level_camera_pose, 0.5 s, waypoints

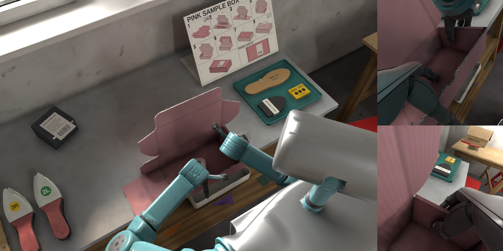R 155 1112 679, -33 90 28, 85 15 51, 14, tips 17 34 123, 20 63 123, 2 63 129. L 52 1121 535, 19 97 -15, 14 -17 -98, 96, tips 15 12 123, 21 -105 125, 4 -106 125. Base. Camera 1931, 0 82 57, 100 0 0
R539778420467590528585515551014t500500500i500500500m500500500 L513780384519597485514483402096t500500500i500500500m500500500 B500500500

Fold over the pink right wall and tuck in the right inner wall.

R539777420458588523583527549000t504526490i500491498m503473489 L513783383520596481513478403095i500499500m500495501
